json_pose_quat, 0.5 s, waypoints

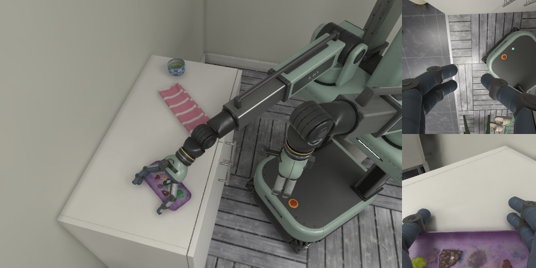R 845 -80 19, 85 10 -51, 17 -98 9, 102, tips 0 -60 146, 12 59 146, -12 59 147. L 549 138 170, 0 0 -100, -77 -64 0, 30, tips 0 24 146, 12 -23 147, -12 -23 146. Camera 900 336 835, -30 -52 -80, -86 51 -1
{"right": {"position": [0.845, -0.080, 0.019], "rotation": [0.002, -0.864, -0.099, -0.493], "gripper": 0.102, "thumb": [0.000, -0.060, 0.146], "index": [0.012, 0.059, 0.146], "middle": [-0.012, 0.059, 0.147]}, "left": {"position": [0.549, 0.138, 0.170], "rotation": [0.002, 0.905, -0.425, 0.001], "gripper": 0.030, "thumb": [0.000, 0.024, 0.146], "index": [0.012, -0.023, 0.147], "middle": [-0.012, -0.023, 0.146]}}

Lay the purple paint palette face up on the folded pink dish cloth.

{"right": {"position": [0.805, -0.092, 0.019], "rotation": [0.001, -0.864, -0.100, -0.493], "gripper": 0.103, "thumb": [0.000, -0.061, 0.145]}, "left": {"gripper": 0.031, "thumb": [0.000, 0.025, 0.145], "index": [0.012, -0.023, 0.146]}}
